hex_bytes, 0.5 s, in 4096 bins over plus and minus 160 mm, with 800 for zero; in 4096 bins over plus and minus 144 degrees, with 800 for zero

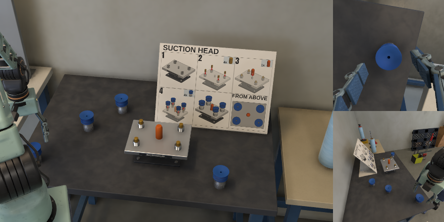R -446 1005 1057, 1 100 -1, -96 1 -28, 82. Base. Camera 1930, 0 64 77, 100 0 0

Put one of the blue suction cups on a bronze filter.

80581698E8007FB7FD7BC800800800
